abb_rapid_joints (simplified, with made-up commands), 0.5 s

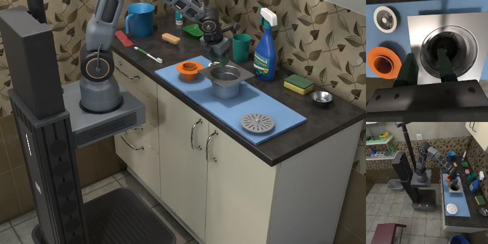R joints 24 12 117 20 36 132, 477 -148 134, 35 6 -94, 15 -99 -1, 38. Torso joints 498. Base. Camera -567 -1389 965, 48 67 -56, 82 -58 0
MoveAbsJ [24.4,12.0,116.6,20.1,36.0,132.4], v10, fine, tool0;
g_MoveTo 37.6;
Set_torso [498.4];
Set_base [0.0,0.0,0.0];

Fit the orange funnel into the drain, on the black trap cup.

MoveAbsJ [20.5,3.0,132.9,57.2,29.7,89.5], v300, fine, tool0;
g_MoveTo 75.6;
Set_base [0.1,0.0,0.0];
